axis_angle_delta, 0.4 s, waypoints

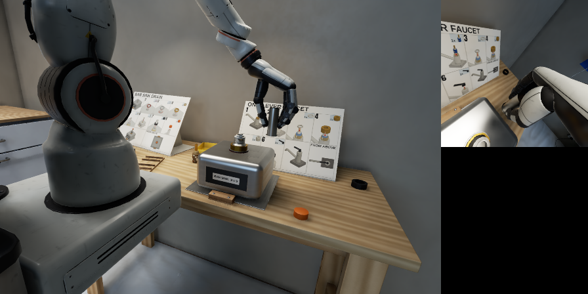R 532 -217 1055, 2 -4 -100, 34 -94 5, 23, tips 21 42 176, 30 87 179, 6 86 178, -18 80 173, -40 83 155. Base. Camera -199 -336 1181, 88 36 -29, 39 -92 5

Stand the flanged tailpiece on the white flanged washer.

position: -2.0 8.4 3.1; rotation: 0.78 0.61 0.09 1.0; gripper: 0.8; thumb: 0.2 1.4 -0.4; index: 0.0 -0.9 -0.3; middle: 0.0 -0.4 -0.2; ring: 0.0 0.0 0.0; little: 0.0 0.0 0.0
base: 0.0 0.0 0.0
